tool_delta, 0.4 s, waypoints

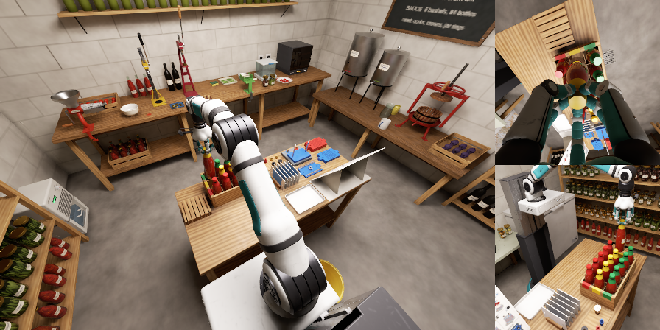R -217 621 716, 0 100 0, 70 0 71, 20, tips 0 -18 146, 17 -5 146, 11 15 146, -11 15 146, -18 -5 146. Base. Camera 1010, 0 72 70, 100 0 0

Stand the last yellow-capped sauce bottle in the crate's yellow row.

R500500513500500500485t500524484i468511474m480472475r519472475l532509475
